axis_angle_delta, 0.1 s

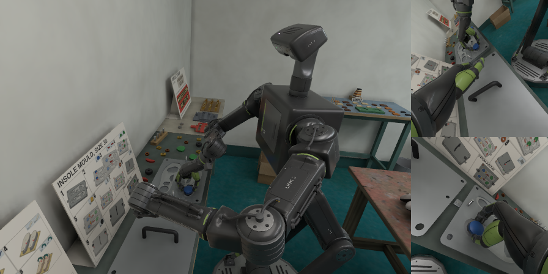R 378 -67 39, 0 0 -100, 98 -22 0, 33, tips 15 22 125, 24 70 125, 7 70 125, -10 41 62, -22 39 56. L 463 185 83, 0 0 -100, 21 98 0, 0, tips 65 -95 79, 23 -80 105, 5 -84 111, -13 -78 106, -31 -68 91. Base. Camera 417 799 699, -10 -89 -44, -99 9 5

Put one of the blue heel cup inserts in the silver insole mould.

right position: 0.0 0.1 -0.2; gripper: 1.8; thumb: 0.1 0.5 0.0; index: 0.0 -0.1 -0.1; middle: -0.1 -0.2 0.0; ring: 0.0 0.0 0.0; little: 0.0 0.0 0.1
left position: 0.0 0.0 0.0; rotation: 1.00 -0.07 0.00 0.1; thumb: 0.1 -0.1 0.0; index: 0.0 0.1 0.0; middle: 0.0 -0.1 -0.1; ring: 0.0 0.0 0.0; little: 0.0 0.0 0.0
base: 0.0 0.0 0.0
